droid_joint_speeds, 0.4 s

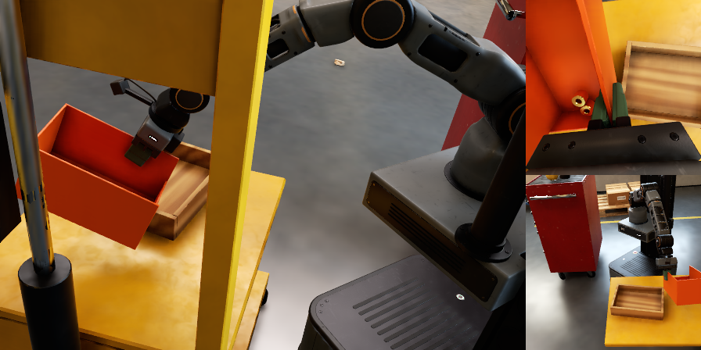R joints -56 59 68 -8 23 11, 446 555 196, 33 40 -86, 78 -62 2, 4. Torso joints 279. Camera -367 872 757, 66 -51 -56, -54 -83 12

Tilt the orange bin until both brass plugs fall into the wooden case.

[0.09, -0.03, 0.14, -0.01, -0.39, -0.11, 0.98, 0.000]
